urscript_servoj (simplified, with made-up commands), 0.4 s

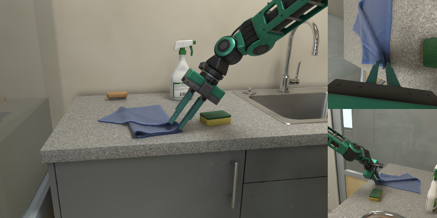R joints 105 19 31 114 -30 34 36, 552 -544 943, 57 -3 -82, -82 3 -57, 24. Camera 706 266 1239, -13 -95 -29, -99 14 0
servoj([1.8250, 0.3390, 0.5385, 1.9910, -0.5177, 0.5985, 0.6355])
rq_move(208)

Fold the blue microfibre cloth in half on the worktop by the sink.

servoj([1.8343, 0.3260, 0.5388, 1.9782, -0.5354, 0.6204, 0.6504])
rq_move(200)
